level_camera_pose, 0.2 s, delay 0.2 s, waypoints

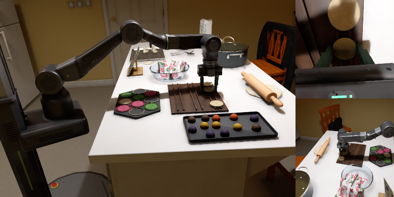R 272 476 1097, 0 100 0, 100 0 -2, 56. Base. Camera 503, -3 42 91, 100 7 0
R568619524500600500600500498056 B500500500

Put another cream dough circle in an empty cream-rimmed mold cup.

R568614524500600500600500498055
